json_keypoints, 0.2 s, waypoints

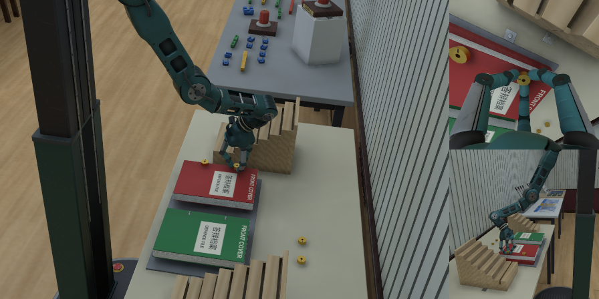R 353 207 818, 0 -1 -100, 100 -8 0, 19, tips 0 -19 152, 15 9 151, -15 9 152. Base. Camera 484 -1265 1900, -10 82 -57, 99 16 6
{"arm": {"points": [353.3, 207.7, 937.7, 333.7, 208.6, 817.7, 372.9, 205.3, 817.8], "thumb": [0.0, -18.8, 151.6], "index": [15.1, 8.7, 151.4], "middle": [-15.3, 8.8, 151.6]}, "base": [0.0, 0.0, 0.000]}

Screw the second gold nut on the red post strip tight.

{"arm": {"points": [352.0, 206.1, 938.7, 342.2, 213.5, 818.7, 362.1, 199.1, 818.7], "thumb": [0.0, -10.8, 147.6], "index": [6.1, 2.7, 146.4], "middle": [-4.3, 0.8, 145.6]}}
